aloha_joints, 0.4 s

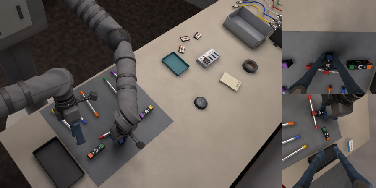R joints 99 22 -101 105 -140 101 -22, 568 -48 142, 43 -9 -90, 88 -20 44, 34. L joints 75 13 -77 57 -143 110 -5, 658 96 17, -1 1 -100, -20 -98 -1, 19. Camera 840 -201 1008, -25 46 -85, 70 70 17
[1.311, 0.230, -1.348, 0.993, -2.489, 1.919, -0.085, 0.15, 1.734, 0.377, -1.756, 1.840, -2.451, 1.759, -0.390, 0.27]

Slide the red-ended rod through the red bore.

[1.311, 0.230, -1.348, 0.994, -2.490, 1.919, -0.083, 0.01, 1.740, 0.387, -1.757, 1.846, -2.446, 1.764, -0.397, 0.27]
